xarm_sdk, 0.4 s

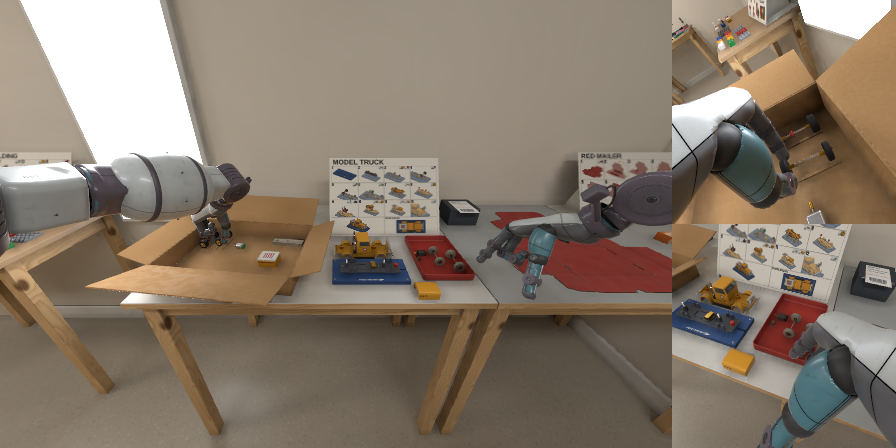R 681 -374 127, -17 42 -89, 98 7 -16, 85, tips 22 -13 152, 21 129 153, 9 54 93. L 957 404 42, 10 -1 -99, -12 -99 0, 7, tips 22 -38 152, 23 -77 155, 9 -54 80. Base. Head 0 28. Camera 266 0 468, 88 0 -47, 0 -100 0
right.set_servo_cartesian([681.1, -373.6, 127.2, -169.9, -25.1, 89.8])
right.set_gripper_position(607)
right.move_thumb(21.8, -13.5, 151.9)
right.move_index(21.5, 129.5, 152.7)
right.move_middle(8.7, 54.4, 92.5)
left.set_servo_cartesian([956.9, 404.2, 42.1, -180.0, -5.9, -6.8])
left.set_gripper_position(50)
left.move_thumb(21.7, -38.2, 152.3)
left.move_index(23.4, -77.1, 154.9)
left.move_middle(9.1, -54.2, 80.2)
base.move(0.0, 0.0, 0.0)
head.move(-0.1, 28.0)

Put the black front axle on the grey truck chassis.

right.set_servo_cartesian([680.9, -373.7, 127.3, -169.9, -25.1, 89.8])
right.move_thumb(21.7, -13.1, 152.3)
right.move_index(22.2, 129.1, 153.4)
right.move_middle(8.7, 54.5, 92.6)
left.set_servo_cartesian([956.2, 400.3, 116.0, -180.0, -5.9, -6.8])
left.set_gripper_position(0)
left.move_thumb(23.2, -47.7, 149.7)
left.move_index(25.4, -67.2, 151.8)
left.move_middle(9.1, -55.2, 78.7)
